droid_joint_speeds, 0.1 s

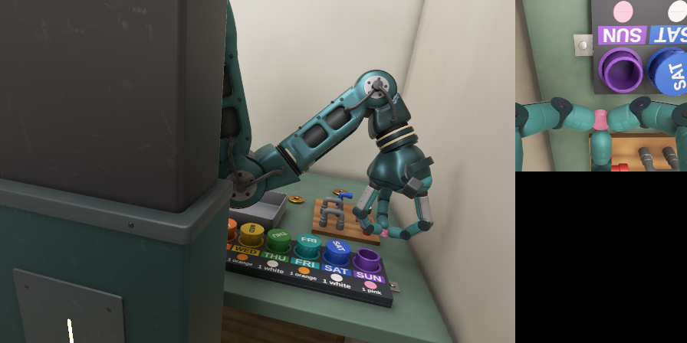R joints 67 7 126 -32 -104 -143, 159 -332 67, 1 0 -100, 50 86 0, 12, tips 0 -15 137, 13 7 136, -12 7 136. Torso joints 695. Base. Camera -356 -202 317, 93 19 -31, 23 -97 9

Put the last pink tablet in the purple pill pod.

[0.34, -0.40, 0.21, 0.58, 0.48, -0.59, 1.00, 0.000, 0.000, 0.000, 0.000, 0.000, 0.000, 0.010, 0.000, -0.010, 0.000, 0.000, 0.000, 0.00]
